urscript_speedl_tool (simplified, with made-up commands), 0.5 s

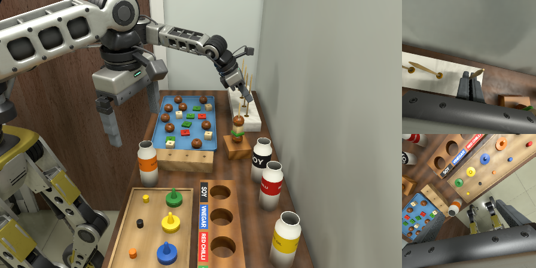R -124 290 505, 3 100 9, -47 9 -88, 110. L 163 444 942, 57 82 0, 0 0 -100, 4. Base. Camera 551, 0 53 85, 100 0 0

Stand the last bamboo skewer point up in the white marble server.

right: speedl(in_tool([0.000, 0.000, 0.000, 0.00, 0.00, 0.00]), a=5)
right: rq_move(0)
left: speedl(in_tool([-0.022, 0.000, 0.032, 0.00, 0.00, 0.00]), a=5)
left: rq_move(255)
set_base([0.000, 0.000, 0.000])
